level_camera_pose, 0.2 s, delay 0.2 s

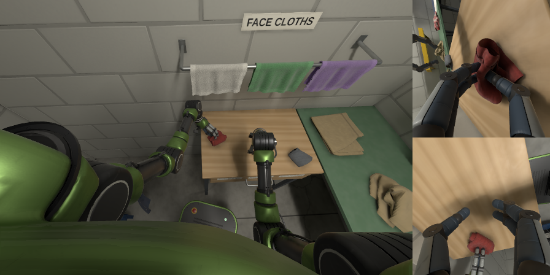R 257 730 362, 3 100 8, -34 9 -94, 40, tips 0 -29 145, 12 28 147, -12 28 147. L 54 798 470, 70 54 -47, -45 84 30, 3, tips 0 13 144, 12 -8 148, -12 -7 148. Base. Head 14 60. Camera 1637, 0 87 50, 100 0 0
R564682340503600508466509406040t500500500i500500500m500500500 L514699367570554453455584530003t500500500i500500500m500500500 B500500500 E500500

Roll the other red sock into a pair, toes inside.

Ri500501501 L514700378576554464451584523000t500474486i500525487m500524487
